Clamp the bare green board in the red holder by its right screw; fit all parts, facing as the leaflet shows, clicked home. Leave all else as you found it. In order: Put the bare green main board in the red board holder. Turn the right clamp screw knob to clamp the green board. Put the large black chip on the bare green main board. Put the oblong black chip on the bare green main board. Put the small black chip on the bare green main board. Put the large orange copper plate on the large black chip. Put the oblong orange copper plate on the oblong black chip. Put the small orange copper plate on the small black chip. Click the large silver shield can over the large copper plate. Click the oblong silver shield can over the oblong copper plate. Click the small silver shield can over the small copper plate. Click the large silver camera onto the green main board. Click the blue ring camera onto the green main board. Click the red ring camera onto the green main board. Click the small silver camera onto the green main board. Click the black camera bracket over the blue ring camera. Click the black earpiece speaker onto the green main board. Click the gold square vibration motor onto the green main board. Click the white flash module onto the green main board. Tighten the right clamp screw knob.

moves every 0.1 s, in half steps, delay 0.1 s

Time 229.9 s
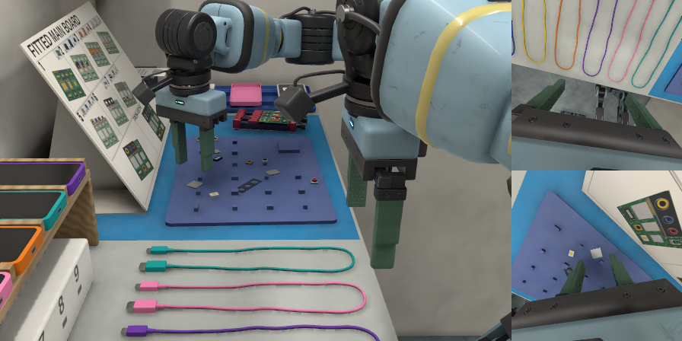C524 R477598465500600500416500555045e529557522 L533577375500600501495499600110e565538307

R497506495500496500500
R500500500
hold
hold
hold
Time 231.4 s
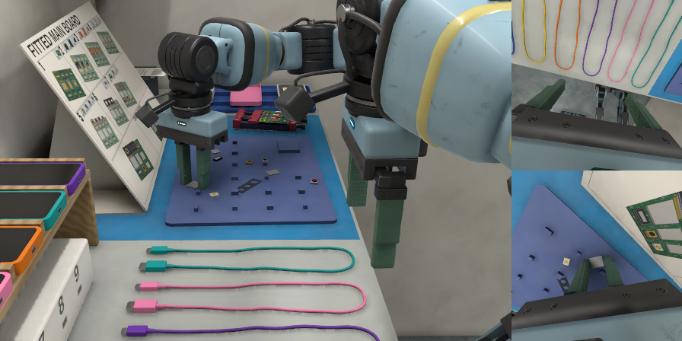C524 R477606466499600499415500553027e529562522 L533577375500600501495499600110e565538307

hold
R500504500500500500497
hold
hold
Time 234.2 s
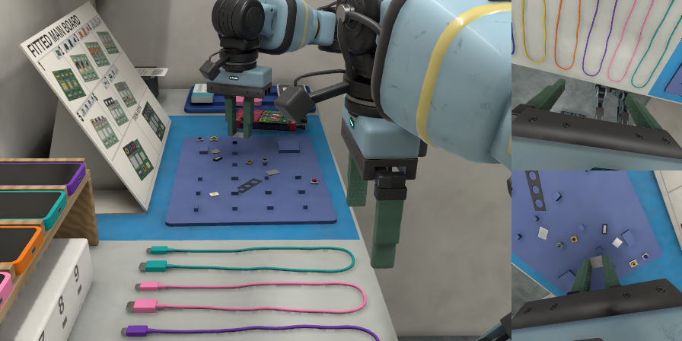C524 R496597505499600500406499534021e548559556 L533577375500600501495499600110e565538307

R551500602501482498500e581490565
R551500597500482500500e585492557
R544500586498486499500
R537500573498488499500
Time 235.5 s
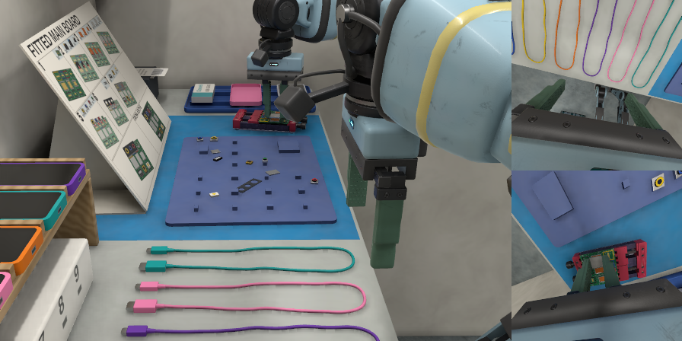C524 R512600537500600500401500516021e578556576 L533577375500600501495499600110e565538307

R498502499
R498504499
R500506500
R500506500
R500504500
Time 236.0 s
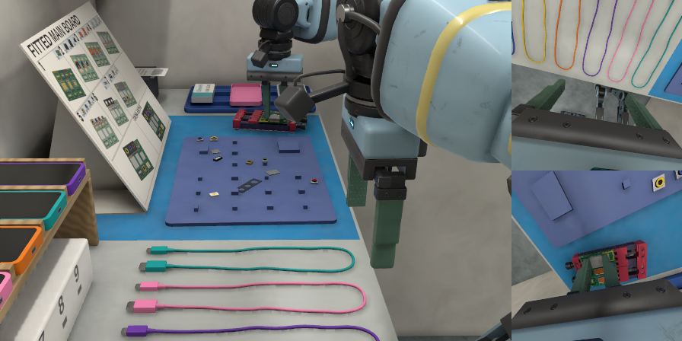C524 R512600537500600500401500516021e578556576 L533577375500600501495499600110e565538307

R500504500
hold
R500500500500498500500
hold
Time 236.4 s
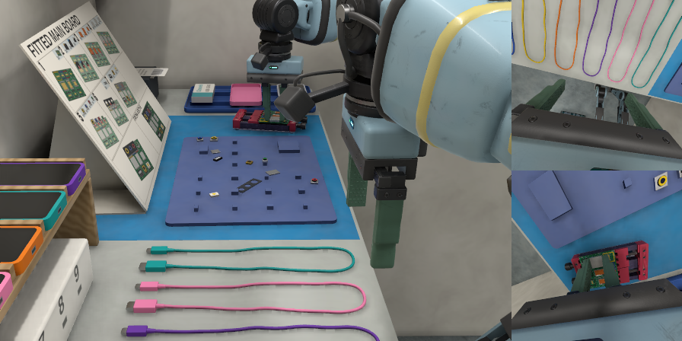C524 R512601537500600500401500516021e578557576 L533577375500600501495499600110e565538307

hold
hold
R500502500500500500497
R500502500500500500505
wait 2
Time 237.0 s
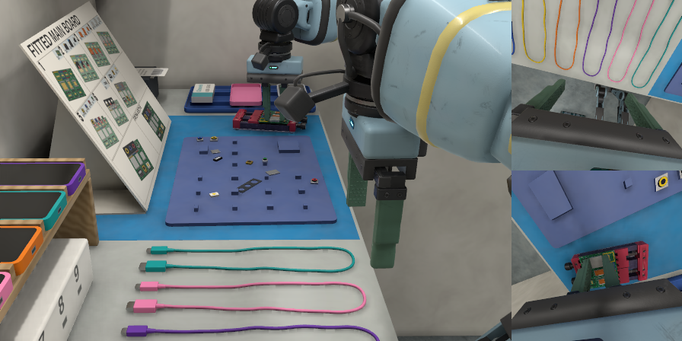C524 R512601537500600500401500515022e578557576 L533577375500600501495499600110e565538307

hold
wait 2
R500498500500500500508
R500488500
R500480500
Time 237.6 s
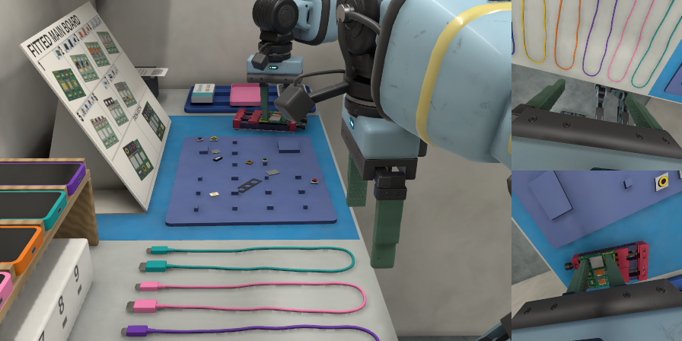C524 R512601537500600500401500515034e578557576 L533577375500600501495499600110e565538307

R500484500
hold
hold
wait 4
R500500500500500500479
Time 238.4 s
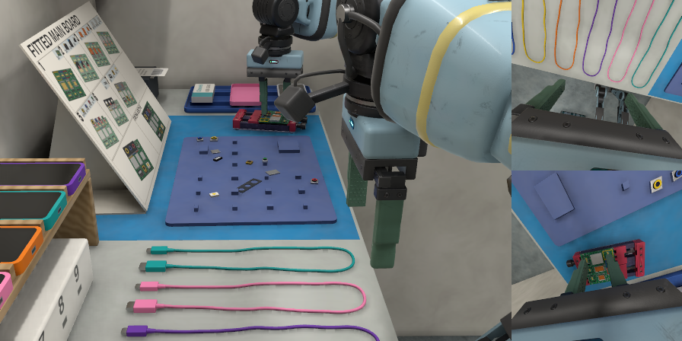C524 R512598537500600500401500515034e578556576 L533577375500600501495499600110e565538307

hold
hold
hold
R500504500
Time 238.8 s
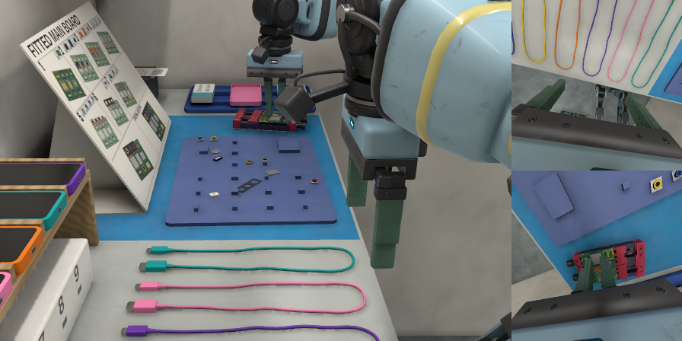C524 R512598537500600500401500515013e578556576 L533577375500600501495499600110e565538307

R500508500
R500512500
R500512500
R500508500
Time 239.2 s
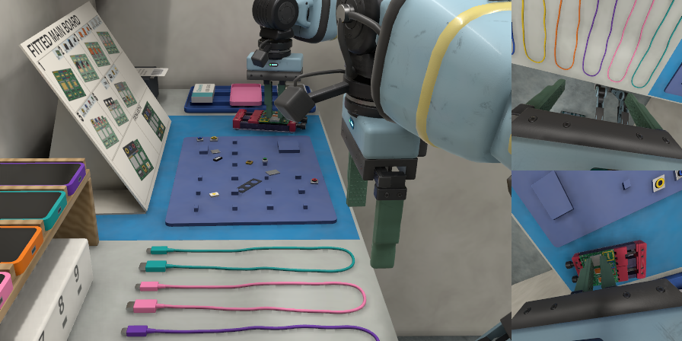C524 R512600537500600500401500515013e578557576 L533577375500600501495499600110e565538307

hold
R500502500500502500500
R499502502
R500502503500502500500
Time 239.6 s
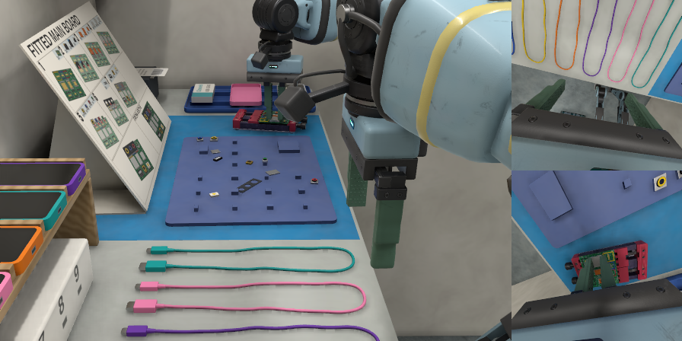C524 R512601537500600500401500516013e578557576 L533577375500600501495499600110e565538307

hold
R500500503500502500500
hold
R500500500
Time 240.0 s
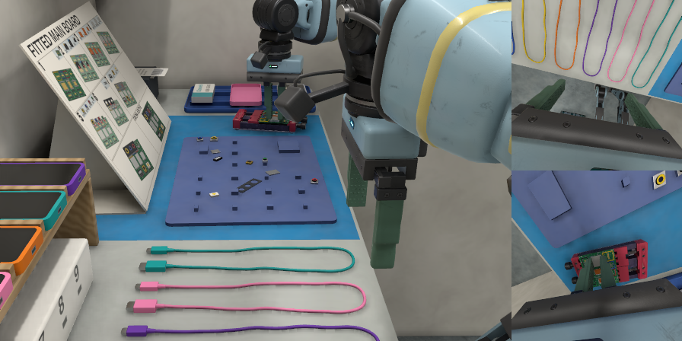C524 R512601537500600500401500517013e578557576 L533577375500600501495499600110e565538307

hold
R500504497
R498508499
R500512500
R500520500
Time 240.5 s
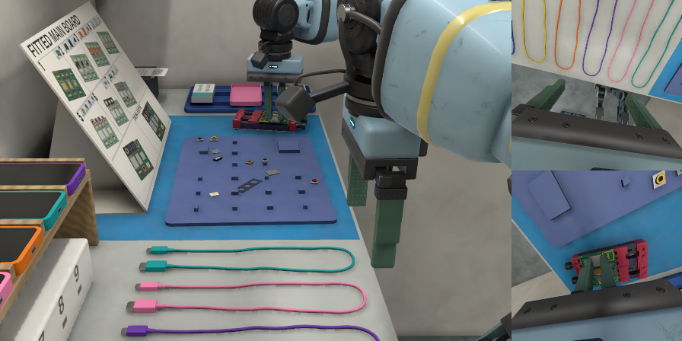C524 R512601537500600500401500517013e578557576 L533577375500600501495499600110e565538307

R500522500
R501522498
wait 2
R500504497
R498490496500500497520
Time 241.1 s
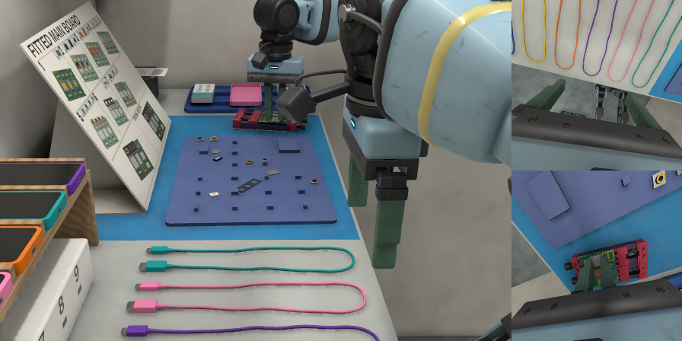C524 R512601537499600500401499517013e578557576 L533577375500600501495499600110e565538307

R499480492
R499476489
R499484492
hold
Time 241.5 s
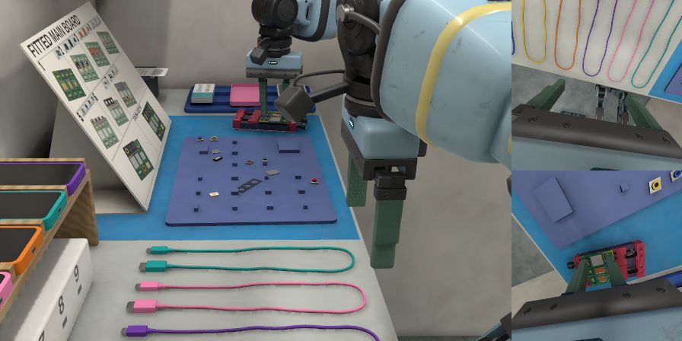C524 R512598536500600500401500517033e577557576 L533577375500600501495499600110e565538307

hold
hold
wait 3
R499500466500488500512
R498500429500476500500e464500484
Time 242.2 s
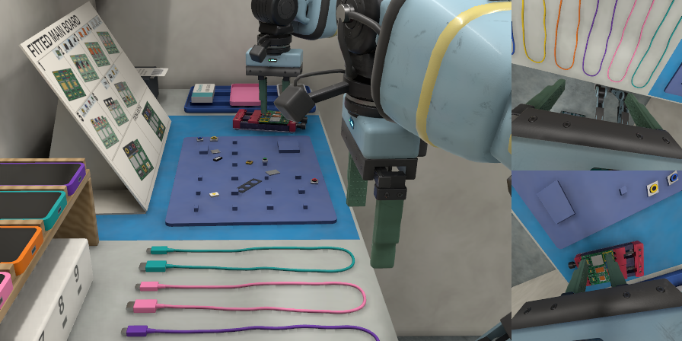C524 R512597536500600500401500517033e576556575 L533577375500600501495499600110e565538307

R497498401500468500500e444500474
R497496388500464500500
R500498382500460500500
R498496381497460500500
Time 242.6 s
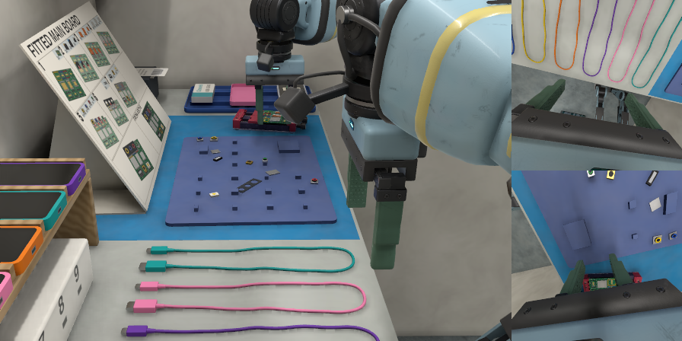C524 R511597516500600500400500495045e565557570 L533577375500600501495499600110e565539307

R498498383498462499500
R499498389500462500500
R497500401500466500500e439496436
R498502419500474500500
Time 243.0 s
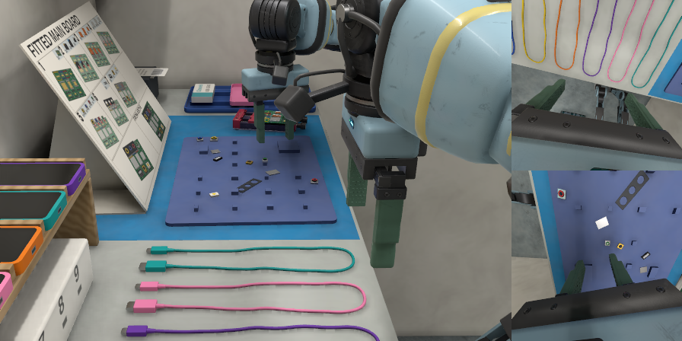C524 R511596491500600500406500466045e549559556 L533577375500600501495499600110e565539308

R499510443499482502500
R500520464497490500500
R500514484
R499506494500500500500
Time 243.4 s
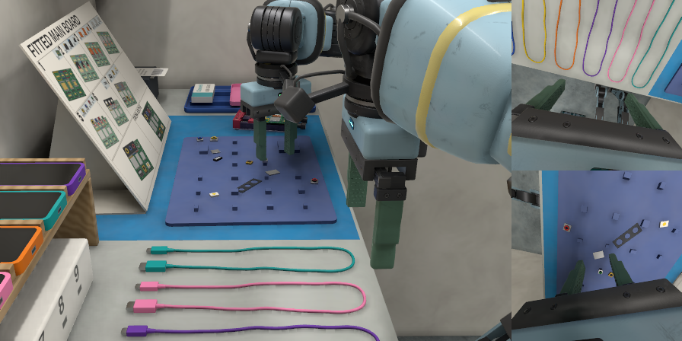C524 R511598478500600500412500453045e541559547 L533577375500600501495499600110e565538307

hold
hold
hold
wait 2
R497518508500500500482
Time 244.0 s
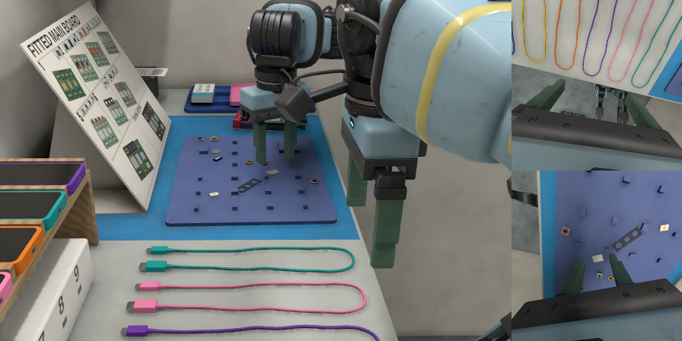C524 R511599477500600500412500453045e541560547 L533577375500600501495499600110e565538307

R493536512
R494536511
R499526504
R499514502
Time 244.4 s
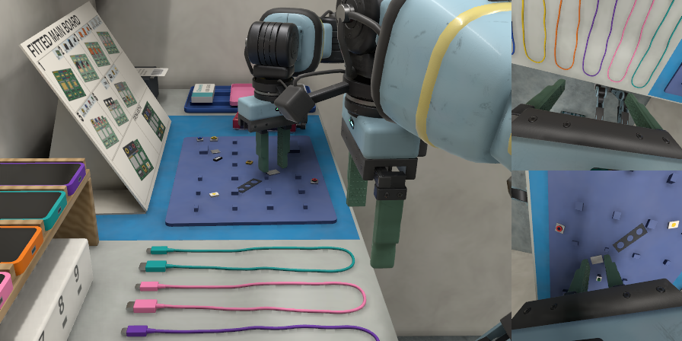C524 R510604478500600500412500453027e542562548 L533577375500600501495499600110e565538307

hold
R500502500
hold
hold
R500502500500500500497
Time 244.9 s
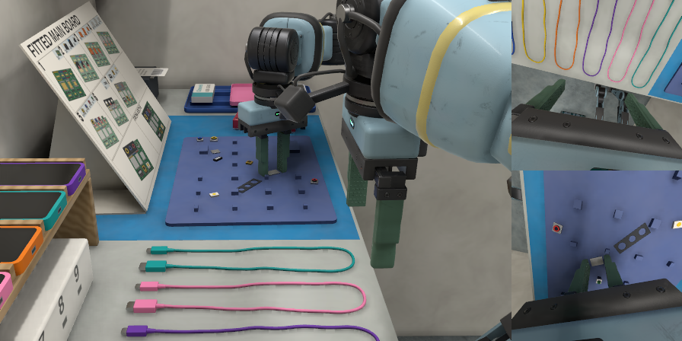C524 R510606479500600500412500453027e542563548 L533577375500600501495499600110e565538307

hold
R500502500501500498497
hold
R500502500500500500497
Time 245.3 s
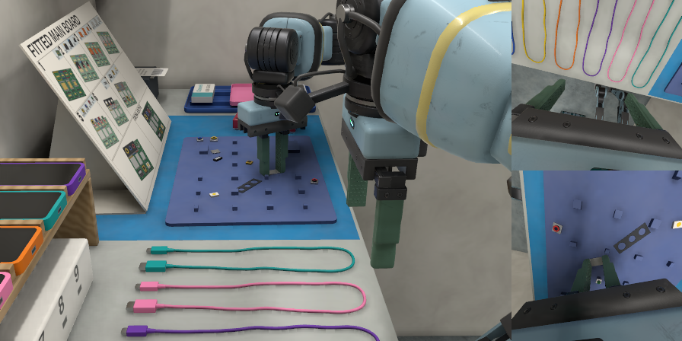C524 R510606479500600500412500453021e542563548 L533577375500600501495499600110e565538307

hold
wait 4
R500498500
R500496500
R500488500
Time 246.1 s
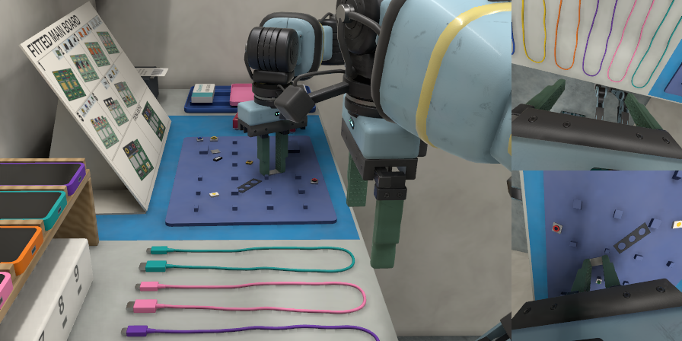C524 R510606479500600500412500453021e542563548 L533577375500600501495499600110e565538307

R500484500
R500488500
hold
hold
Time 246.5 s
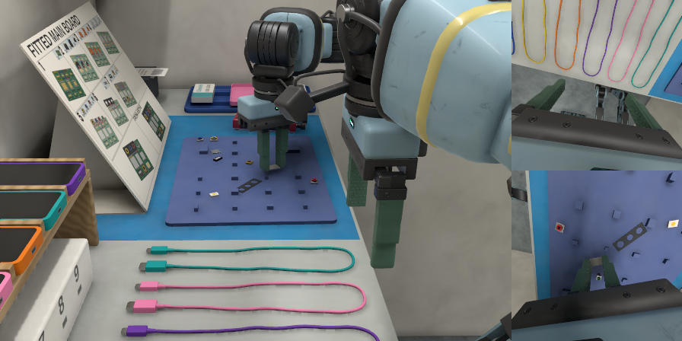C524 R510604479500600500412500453021e542562548 L533577375500600501495499600110e565538307

hold
R500478516500502500500
R501460537500506500500
R504466572500518500500
R507484600500528500500
